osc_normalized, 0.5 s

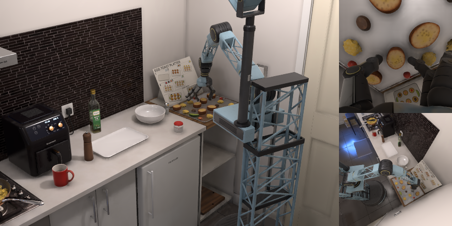R 834 -134 40, 1 -1 -100, 33 94 0, 67, tips 0 -47 176, 30 122 159, 0 44 178, -30 122 159. Camera -1778 1578 1354, 80 -43 -42, -48 -88 0

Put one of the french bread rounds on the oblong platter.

[0.000, 0.000, -0.014, 0.000, 0.000, 0.000, 0.23, 0.000, 0.032, -0.001, 0.000, -0.008, 0.007, 0.000, -0.033, -0.003, 0.000, -0.007, 0.007]
